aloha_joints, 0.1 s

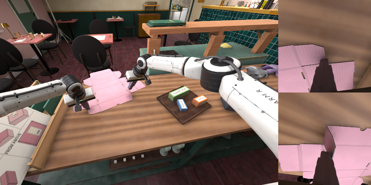R joints 89 13 -106 49 102 -49 19, 706 -72 64, 38 28 -88, -29 94 18, 0. L joints 83 31 -98 77 67 -69 70, 623 206 18, 33 10 -94, -29 96 0, 0. Torso joints 341. Base. Head -12 42. Camera 151 -18 517, 73 -16 -67, -21 -98 0
[1.447, 0.532, -1.715, 1.342, 1.172, -1.206, 1.222, 0.00, 1.554, 0.234, -1.850, 0.850, 1.777, -0.859, 0.333, 0.00, 0.341, 0.000, 0.000, 0.000, -0.211, 0.734]

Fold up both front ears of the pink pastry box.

[1.443, 0.530, -1.717, 1.335, 1.174, -1.202, 1.218, 0.00, 1.541, 0.161, -1.894, 0.850, 1.728, -0.831, 0.431, 0.00, 0.339, 0.000, 0.000, 0.000, -0.211, 0.734]
